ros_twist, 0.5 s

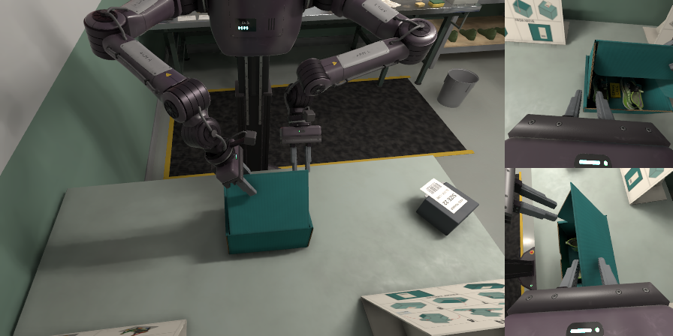R 581 -43 222, 4 50 -86, 100 -2 4, 35. L 499 107 182, 69 0 -72, 1 -100 0, 26. Base. Camera 1066 -60 839, -66 3 -75, 5 100 -1

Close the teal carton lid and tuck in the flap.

right_twist: {linear: {x: -0.053, y: -0.001, z: -0.056}, angular: {x: 0.02, y: -0.56, z: 0.00}}
right_gripper: {position: 0.034}
left_twist: {linear: {x: -0.009, y: 0.142, z: 0.034}, angular: {x: 0.00, y: -0.04, z: -0.58}}
left_gripper: {position: 0.030}
cmd_vel: {linear: {x: 0.000, y: 0.000}, angular: {z: 0.000}}
